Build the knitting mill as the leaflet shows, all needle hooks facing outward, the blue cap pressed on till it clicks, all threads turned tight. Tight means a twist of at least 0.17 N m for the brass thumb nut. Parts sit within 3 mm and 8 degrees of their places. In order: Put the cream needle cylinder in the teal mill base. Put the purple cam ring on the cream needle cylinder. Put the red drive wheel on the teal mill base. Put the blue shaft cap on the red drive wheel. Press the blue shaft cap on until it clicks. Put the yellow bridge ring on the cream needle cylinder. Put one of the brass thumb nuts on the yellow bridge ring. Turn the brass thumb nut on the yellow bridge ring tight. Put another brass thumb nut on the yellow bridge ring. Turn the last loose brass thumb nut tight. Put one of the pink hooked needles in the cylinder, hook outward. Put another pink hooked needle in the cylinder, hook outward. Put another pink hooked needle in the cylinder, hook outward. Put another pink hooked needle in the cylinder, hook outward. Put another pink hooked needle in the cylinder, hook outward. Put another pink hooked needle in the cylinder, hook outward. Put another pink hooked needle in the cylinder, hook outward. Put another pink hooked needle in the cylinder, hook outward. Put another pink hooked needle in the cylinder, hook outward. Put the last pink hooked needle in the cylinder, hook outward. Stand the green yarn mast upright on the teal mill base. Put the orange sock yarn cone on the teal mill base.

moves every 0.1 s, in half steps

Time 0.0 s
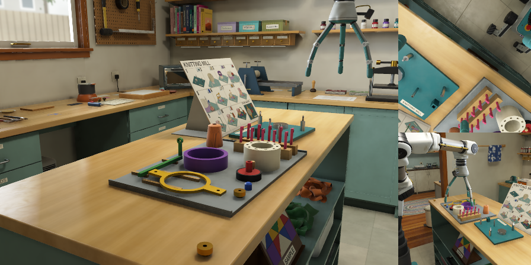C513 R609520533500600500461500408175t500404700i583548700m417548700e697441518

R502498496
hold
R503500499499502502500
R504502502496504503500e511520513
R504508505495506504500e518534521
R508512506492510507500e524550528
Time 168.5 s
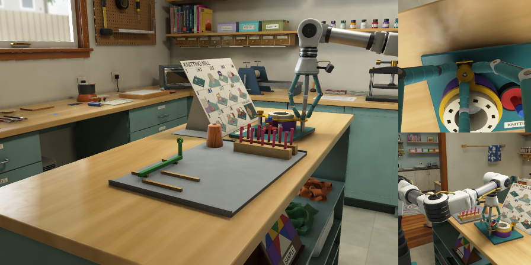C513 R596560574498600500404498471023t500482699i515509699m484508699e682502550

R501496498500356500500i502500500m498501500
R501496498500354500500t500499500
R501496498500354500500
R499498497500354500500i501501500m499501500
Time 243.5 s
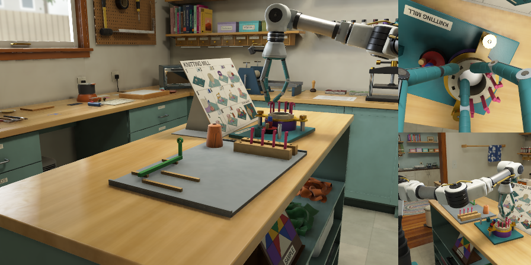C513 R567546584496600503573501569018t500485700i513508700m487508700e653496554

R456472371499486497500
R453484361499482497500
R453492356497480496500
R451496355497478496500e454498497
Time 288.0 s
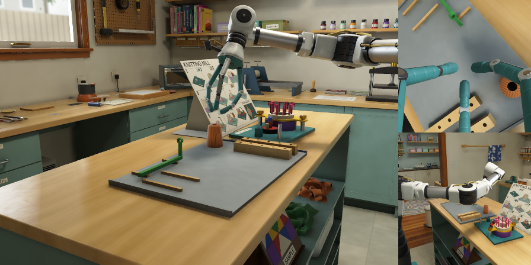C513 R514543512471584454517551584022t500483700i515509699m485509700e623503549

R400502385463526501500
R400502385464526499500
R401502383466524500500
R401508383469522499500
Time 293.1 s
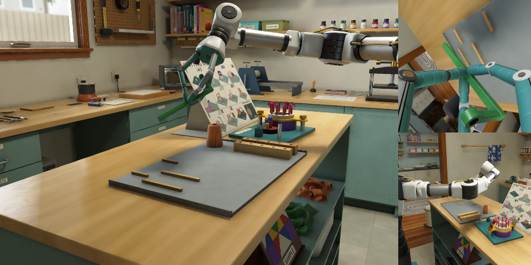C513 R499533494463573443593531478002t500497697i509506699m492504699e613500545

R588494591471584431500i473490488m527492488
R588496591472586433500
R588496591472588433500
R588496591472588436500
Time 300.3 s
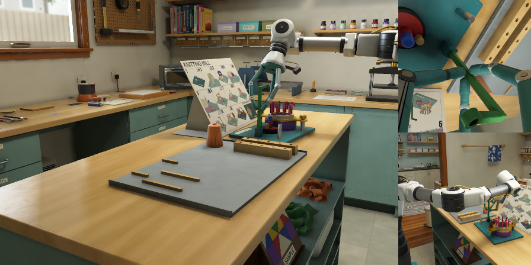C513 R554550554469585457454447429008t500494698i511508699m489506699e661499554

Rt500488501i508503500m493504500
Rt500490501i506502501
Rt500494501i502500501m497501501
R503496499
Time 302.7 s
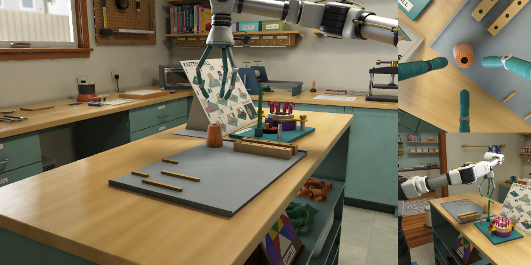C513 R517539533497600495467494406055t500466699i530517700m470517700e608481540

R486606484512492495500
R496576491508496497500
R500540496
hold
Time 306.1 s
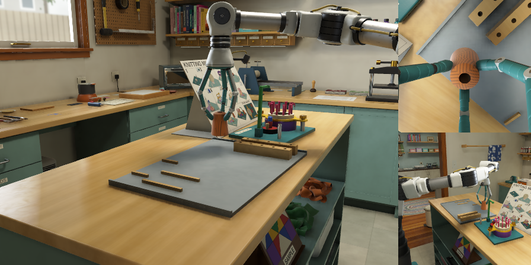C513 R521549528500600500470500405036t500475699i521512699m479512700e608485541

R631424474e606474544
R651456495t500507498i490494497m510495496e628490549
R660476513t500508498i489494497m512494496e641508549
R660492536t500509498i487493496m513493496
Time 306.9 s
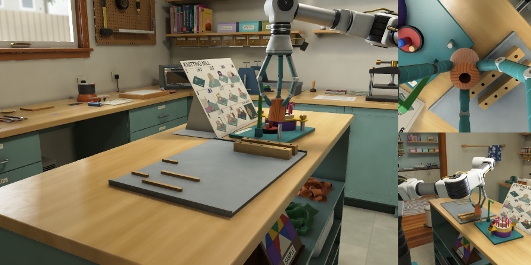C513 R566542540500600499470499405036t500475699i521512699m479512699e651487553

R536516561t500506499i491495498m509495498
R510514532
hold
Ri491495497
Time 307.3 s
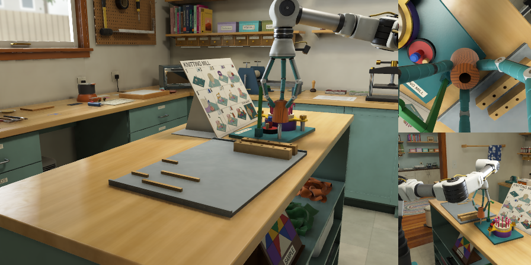C513 R569545546500600499470499405036t500475699i522512700m479512700e656489554

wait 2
R499498497
R501502498
R502506496
R502508496
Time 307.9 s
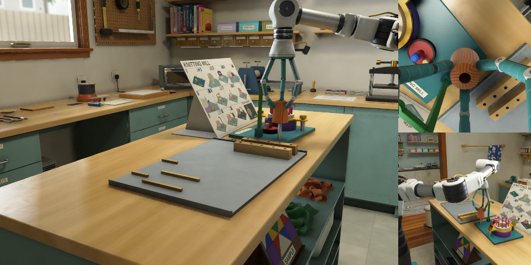C513 R569545546500600499470500405036t500475699i521512699m479512700e656490554

R502508496
R502508496
R502508496
R502510496
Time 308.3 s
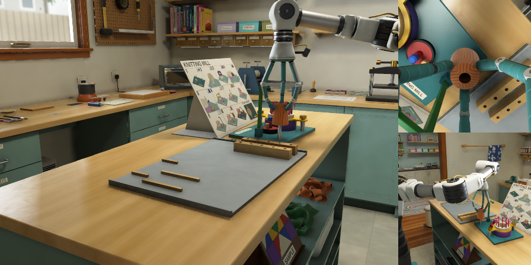C513 R569547546500600499470500405036t500475699i521512699m479512700e656490554

R501510498
R501512498
R501512498
R502512496
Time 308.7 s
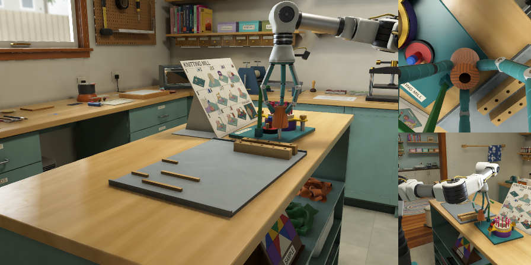C513 R569550546500600499470499405036t500475699i521512699m479512700e656491554

R502512496
R502512496
R501512498
R501510498
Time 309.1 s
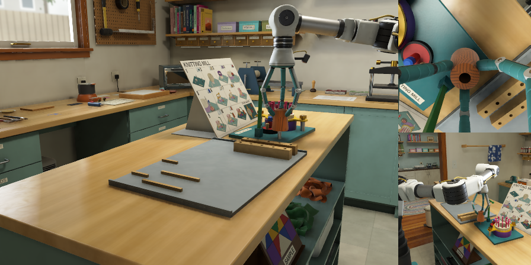C513 R569552546500600499470499405036t500475699i521512699m479512700e657492554

R501510498
R502512496
R502512496
R502512496
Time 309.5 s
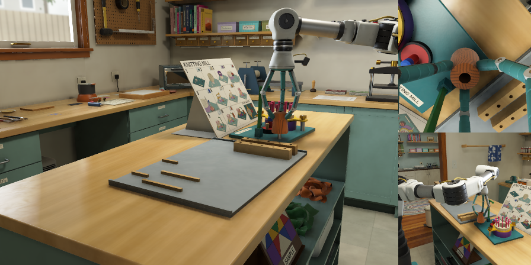C513 R569555546500600499470500405036t500475699i521512699m479512700e657492554

R500512496
R500512496
R499512497
R501512498
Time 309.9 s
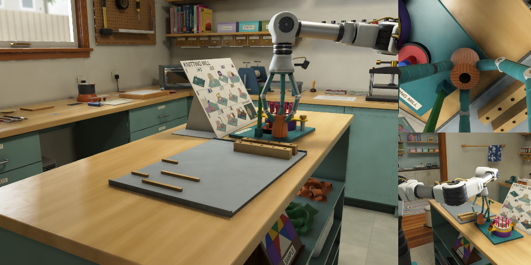C513 R569557546500600499470500405036t500475699i521512699m479512700e657493554

R501512498
R502512496
R502508496
hold
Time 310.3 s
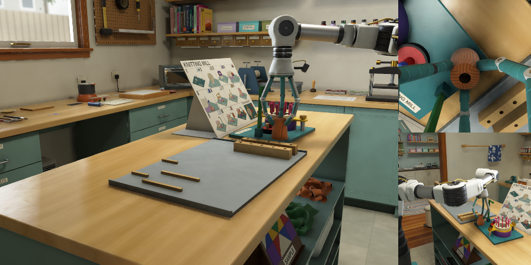C513 R569559546500600499470499405036t500475699i521512699m479512700e657494554

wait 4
R501500498
hold
hold
Rt500503499i495498499m505498499
Rt500499500i500500501m500499500
Ri501500500m499500500
Rt500498500i501501500m498501500
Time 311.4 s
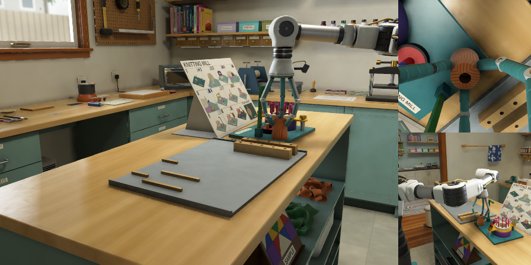C513 R569560546500600499470499405039t500474699i523513700m478512700e657494554

Rt500498500i502501499m498501500
Rt500497500i502501500m498502500
Rt500494500i505503500m494504500
hold
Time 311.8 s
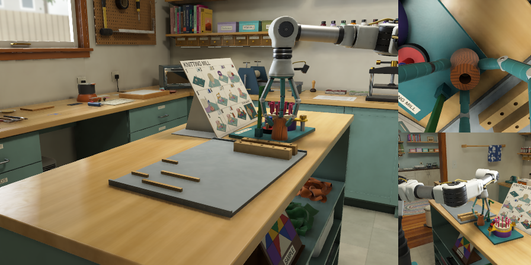C513 R569560546500600499470499405044t500471699i525514699m476514700e657494554

hold
hold
R499488497
R499470497e502486501
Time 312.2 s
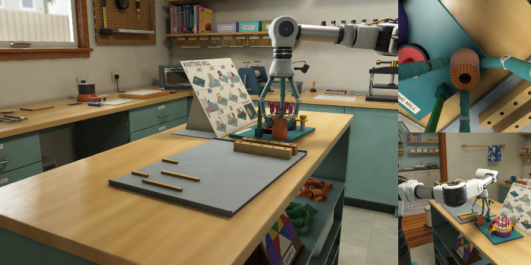C513 R569559546500600499470499405053t500467699i528516699m471517700e657494554

R499446497i501500500
R502420496
R503402495
R504390493
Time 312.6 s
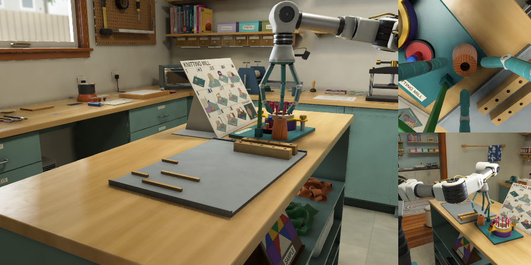C513 R569547546500600499470499405054t500467699i529516699m471517700e657490554

R505388491
R506388488
R506400488
R507420486
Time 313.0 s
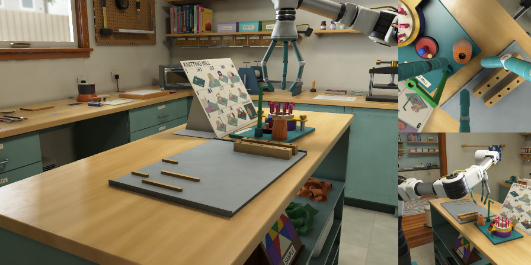C513 R570530545500600499470499405054t500467699i529516699m471517700e654485553

R506444489
hold
hold
hold
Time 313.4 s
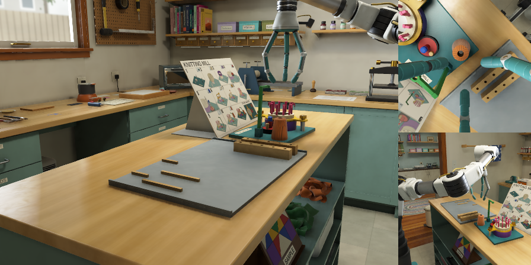C513 R570525544500600499470500405054t500467699i529516699m471517700e653483553

hold
hold
hold
hold
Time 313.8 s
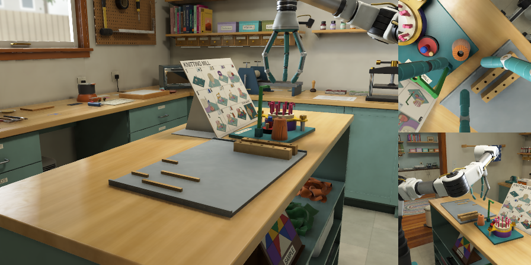C513 R570525544500600499470500405054t500467699i529516699m471517700e653483553

hold
hold
hold
hold
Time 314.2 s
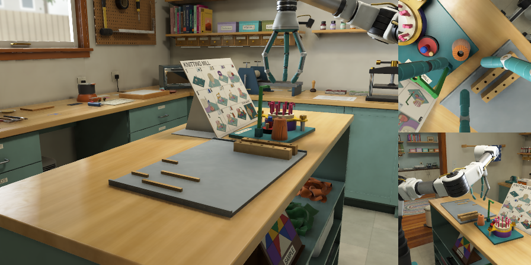C513 R570525544500600499470500405054t500467699i529516699m471517700e653483553

done
